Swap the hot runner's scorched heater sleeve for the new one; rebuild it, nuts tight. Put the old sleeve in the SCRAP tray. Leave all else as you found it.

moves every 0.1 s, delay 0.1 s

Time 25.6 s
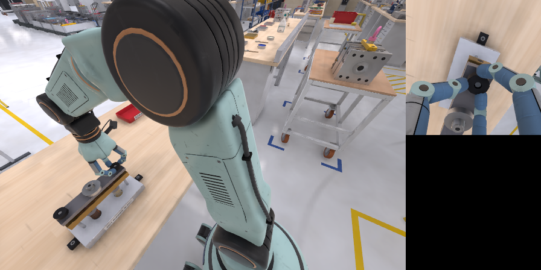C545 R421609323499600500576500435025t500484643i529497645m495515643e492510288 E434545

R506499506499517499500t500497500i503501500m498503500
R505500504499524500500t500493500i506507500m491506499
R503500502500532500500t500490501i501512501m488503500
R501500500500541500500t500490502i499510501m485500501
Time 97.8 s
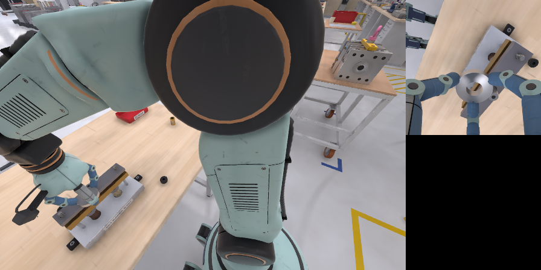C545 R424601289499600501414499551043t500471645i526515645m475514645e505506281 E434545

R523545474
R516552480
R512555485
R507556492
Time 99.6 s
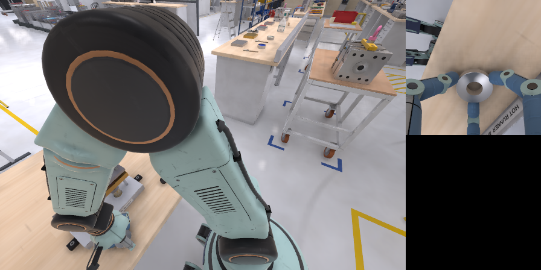C545 R433645279500600500414500551048t500468646i529517646m473516646e484512281 E434545

R500498500t500475500i522512500m477513500
R500489500t500479500i525514499m478513500
R500477500t500488500i514508499m486508500
R500462500i503502500m496502500
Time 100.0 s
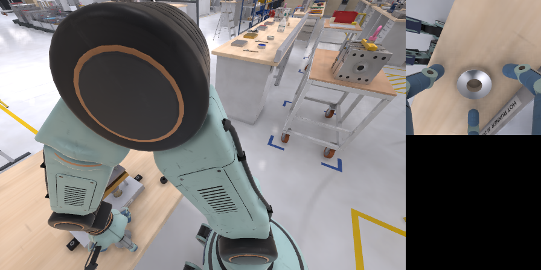C545 R433642279500600500414500551094t500446646i549528646m453527646e486512281 E434545

R501451500i498499501
R500446501
R497444503500500500500
R493442507t500499500
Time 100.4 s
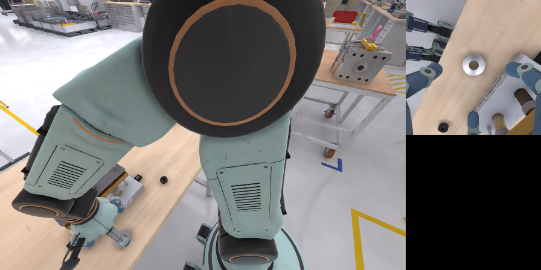C545 R432617280499600500414499551096t500445646i549528647m451528646e505506281 E434545

R489446513501500500500
R480457523501500501500
R471470533501500501500
R465486540
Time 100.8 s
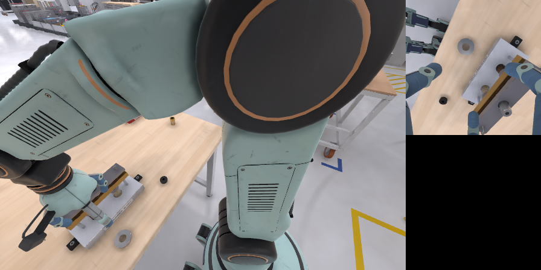C545 R424598289498600501414498551096t500444646i549528647m451528646e506506281 E434545

R462497542501500501500
R467509538
R475519529
R486529515
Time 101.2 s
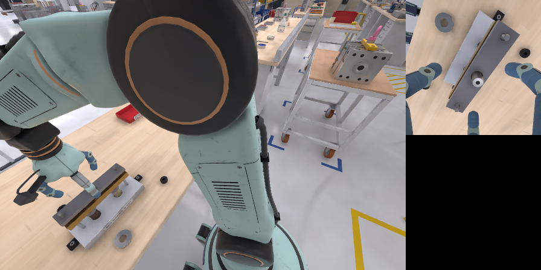C545 R412599303497600501414497551096t500444646i549528647m451528646e495509283 E434545

R495535505
R501529499
R504518498
R503508498
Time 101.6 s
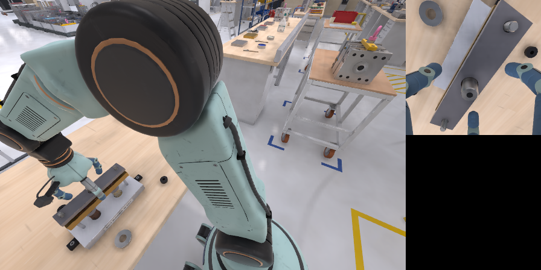C545 R410612305497600501414497551096t500444646i549528647m451528646e488511286 E434545

hold
hold
hold
Rt500522501i493496500m506496501
Rt500522504
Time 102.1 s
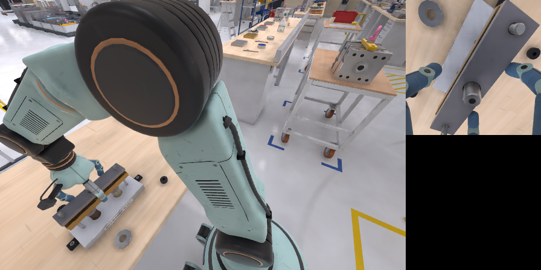C545 R410613305497600501414496551091t500449647i548527647m453527646e487511286 E434545

Rt500528499m505497500
Rt500536488i496497500m505497500
Rt500537483i495496500m506497499
Rt500537478i494494499m507494499
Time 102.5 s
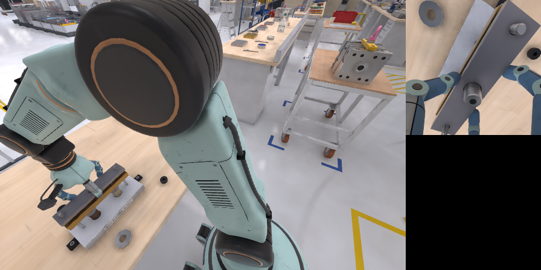C545 R410613305497600501414497551070t500474647i543529647m457529647e487511286 E434545

Rt500537474i493488499m507489499
Rt500537472i493482498m508483498
Rt500536472i492476497m508477497
hold
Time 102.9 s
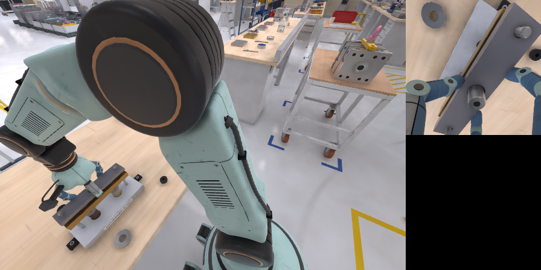C545 R411613305497600501414497551069t500477644i543531646m457531646e487511286 E434545

hold
hold
R499498501502500503500
R502498499503500506500
R504496498504500507500i499493500m501493500
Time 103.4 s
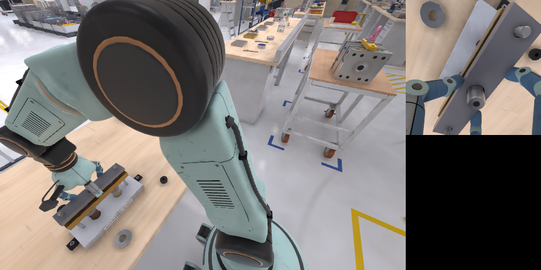C545 R411614304494600503414494551069t500478643i543531646m457531646e490510285 E434545

R504492497504500506500i498486500m501487500
R503484498t500533476i497478500m502478500
R500478500t500529480i492473499m507473499
R500476500t500528482i486470498m513470498
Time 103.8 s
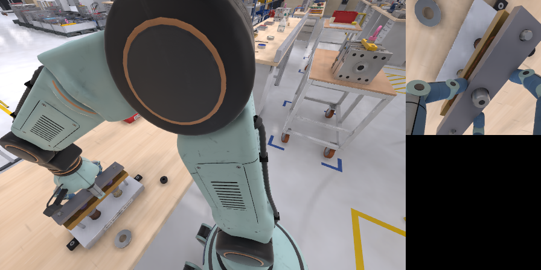C545 R413610304488599507415486550071t500483641i544536646m456536646e496508283 E434545

R501473499i485469497m515469497
R503473497
R506478494
R512484487
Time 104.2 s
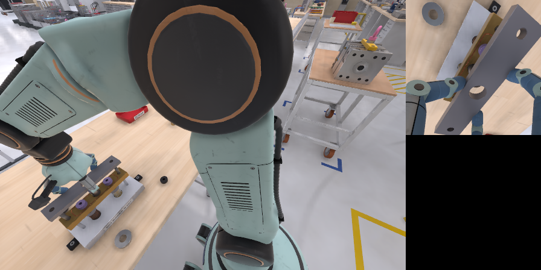C545 R413600303488599507415486550069t500480643i542533647m458532647e501507282 E434545

R518490480
R526497471500500501500
R531505466
R530518467
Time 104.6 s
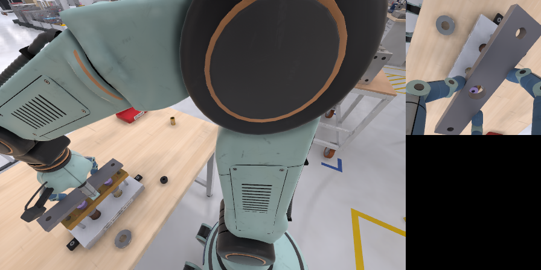C545 R422598293487599507415485550069t500479643i542533647m458532647e513505280 E434545

R527530471
R521538476
R518543480
R514546484
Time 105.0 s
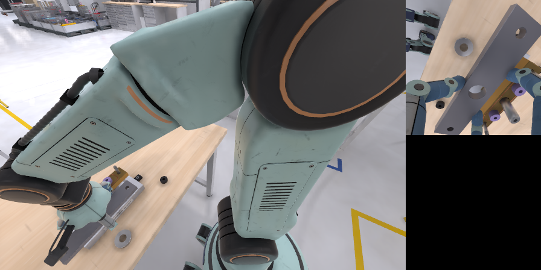C545 R433613281487599507415485550069t500479643i542533647m458532647e514505281 E434545

R510546488
R506545494
R502541498500499500500
R501532500
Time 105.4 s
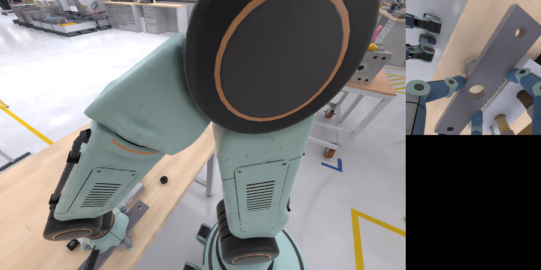C545 R436633277487599507415485550069t500479644i542532647m458532647e500507280 E434545

R501522500
R500513500
R501509500
hold
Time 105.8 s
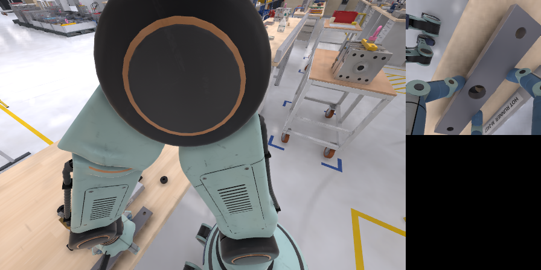C545 R436643277487599507414486549069t500479644i542532647m458532647e493509280 E434545

hold
hold
R500501500t500525486i499495500m501495500
R500500500t500509496i500498500m500498500
Rt500498500i501500500m499500500
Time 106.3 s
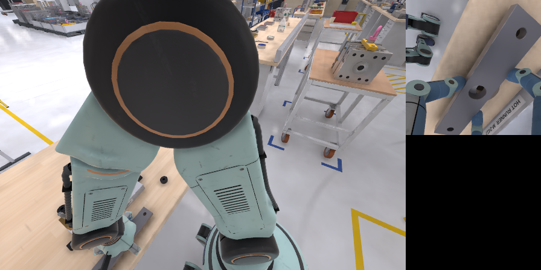C545 R436644277487599507414485549070t500480643i543534647m457533647e492509280 E434545

R499499501t500495501i502498501m498498501
R496498503t500494501i504499501m496499501
R493494505t500468502i515504500m485504500
R494482504t500461501i514501499m486501499
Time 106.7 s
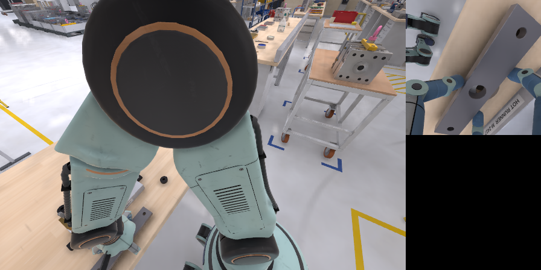C545 R435643278487599507414485549079t500473644i546535648m453535648e492509280 E434545

R496469502500500499500t500472500i507498499m493498499
R498453501498500497500t500492500i499494499m502495499
R497443502496500494500t500502501i494494500m506494500
R494439507495500492500t500503501i493494500m507494500
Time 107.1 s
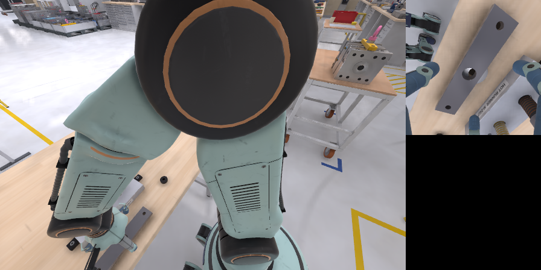C545 R434627279490599505414489550108t500441646i555533647m445533647e506506281 E434545

R488440512495500491500
R481446520496500491500t500501500
R474454528496500491500
R466472537495500491500
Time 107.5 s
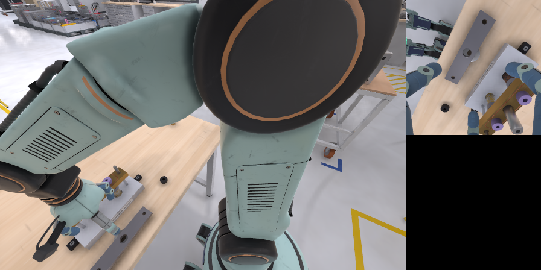C545 R429605284501600499413501550098t500443647i549529647m451528647e507506281 E434545

R460490543495500491500
R459505544496501491500
R466517537497501492500
R480531523498500496500
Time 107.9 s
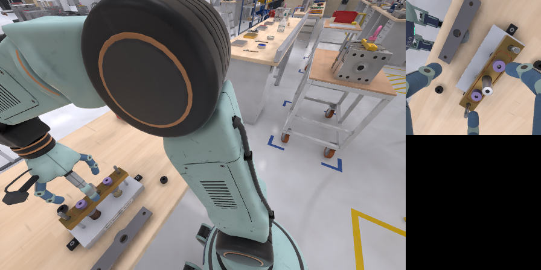C545 R412598302516598490415518550097t500444647i549528647m451528647e481514288 E434545

R493541509
R499544502501500500500
R500543500
R501533499
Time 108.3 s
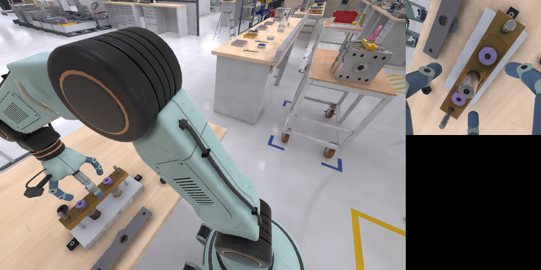C545 R409615306518598489416521549097t500444647i549528647m451528647e473519291 E434545

R503521498
R503509498
hold
R500500500
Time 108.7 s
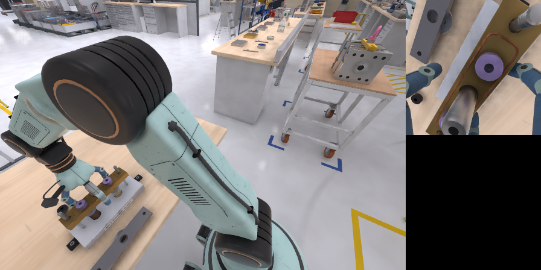C545 R410623305518598490416521549097t500444647i549528647m451528647e472520291 E434545

hold
Rt500509500i493496500m507496500
Rt500528501
Rt500522504
Rt500532494i499499500m503498500
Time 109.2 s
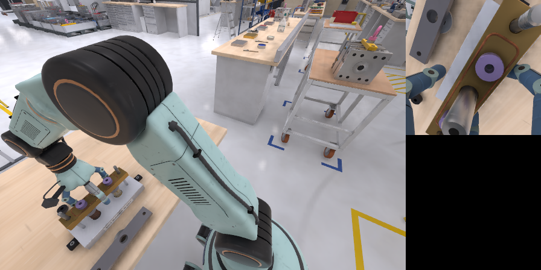C545 R410623305518598490416521549077t500461648i544526647m456525647e472520291 E434545

R500500500t500536485i496497499m504498499
Rt500539477i495496499m504497499
Rt500538475i494492499m504494499
Rt500537473i494487499m504489499
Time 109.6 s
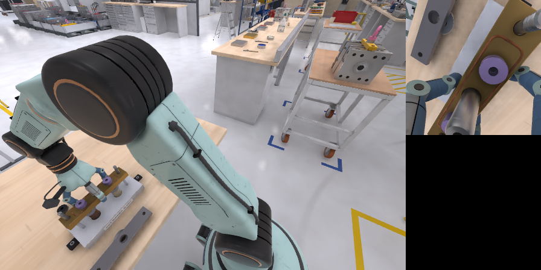C545 R410624305518598489416521549069t500476646i543530646m458529646e471520291 E434545

Rt500536473i494481499m504484499
Rt500536472i495476498m504479498
hold
hold
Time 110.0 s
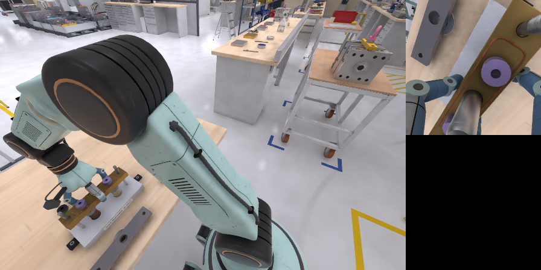C545 R411624305518598490416521550067t500476645i542528646m458528646e472520291 E434545

hold
R498498501501500503500
R501498500503500506500
R503498498504500507500i500494500m500495501
